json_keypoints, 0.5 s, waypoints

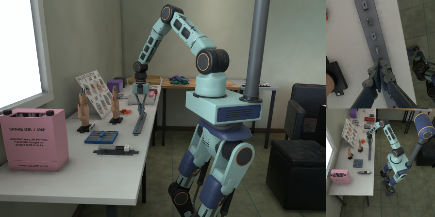R 235 -472 838, 0 0 -100, -94 34 0, 0. Base. Camera 544 894 1255, -30 -91 -27, -95 31 1
{"arm": {"points": [235.1, -471.7, 958.4, 244.7, -475.2, 838.4, 225.4, -468.3, 838.4]}, "base": [0.0, 0.0, 0.000]}

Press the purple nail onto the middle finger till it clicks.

{"arm": {"points": [281.4, -475.0, 1110.8, 290.8, -478.5, 990.8, 271.9, -471.8, 990.8]}, "base": [-0.1, -0.1, 0.000]}
